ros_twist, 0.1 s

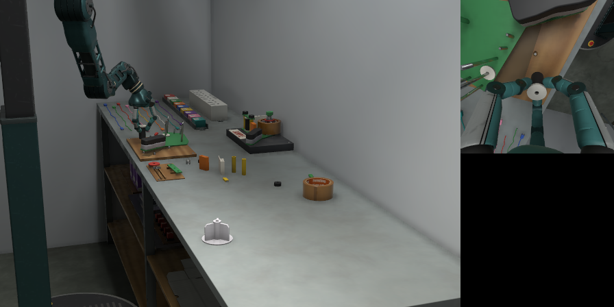R 352 378 875, 0 0 -100, -98 19 0, 22, tips 0 -19 152, 17 10 152, -16 9 153. Base. Camera -117 -2298 1526, 29 92 -27, 95 -30 0

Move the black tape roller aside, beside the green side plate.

twist: {linear: {x: -0.041, y: -0.009, z: -0.037}, angular: {x: 0.00, y: 0.00, z: 0.00}}
gripper: {position: 0.007}
thumb: {thumb_x: 0.000, thumb_y: 0.000, thumb_z: 0.000}
index: {index_x: 0.000, index_y: 0.000, index_z: 0.000}
middle: {middle_x: 0.000, middle_y: 0.000, middle_z: 0.000}
cmd_vel: {linear: {x: 0.000, y: 0.000}, angular: {z: 0.00}}
